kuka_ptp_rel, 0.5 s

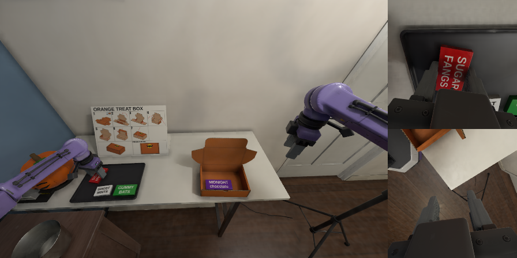R joints 139 74 58 106 -30 -125 8, 449 -379 270, 0 1 -100, 91 -41 0, 50. L joints 73 67 94 75 -65 -93 26, 534 481 19, 0 0 -100, -18 -98 0, 47. Torso joints 743. Base. Camera 135 -4 649, 76 -3 -64, -4 -100 0

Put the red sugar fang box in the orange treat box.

R: PTP_REL {A1 0.14, A2 0.05, A3 0.00, A4 -0.01, A5 0.16, A6 -0.20, A7 0.08}
L: PTP_REL {A1 11.44, A2 3.18, A3 0.28, A4 11.95, A5 8.85, A6 -15.87, A7 13.33}
L: GRIP(42.2)
SET_torso({t1 -0.8})
